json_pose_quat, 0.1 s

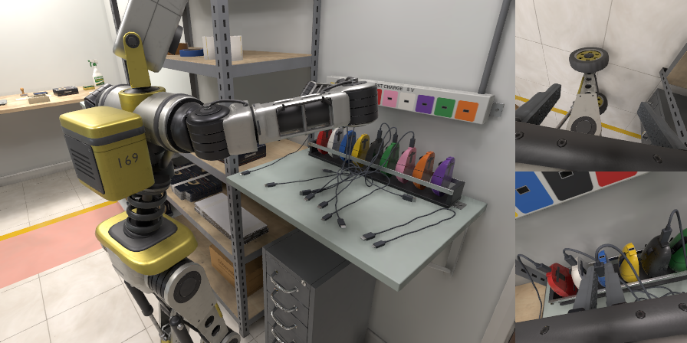R 634 -223 1097, 80 -14 -59, -21 -97 -6, 12. L 145 336 523, -23 -31 -92, 96 -24 -16, 110. Base. Camera -333 -665 1408, 68 59 -43, 64 -77 -3
{"right": {"position": [0.634, -0.223, 1.097], "rotation": [0.020, 0.884, -0.111, 0.453], "gripper": 0.012}, "left": {"position": [0.145, 0.336, 0.523], "rotation": [0.051, 0.764, 0.615, -0.190], "gripper": 0.110}, "base": [0.000, 0.000, 0.000]}

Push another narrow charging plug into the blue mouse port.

{"right": {"position": [0.670, -0.229, 1.091], "rotation": [0.051, 0.863, -0.091, 0.495], "gripper": 0.000}}
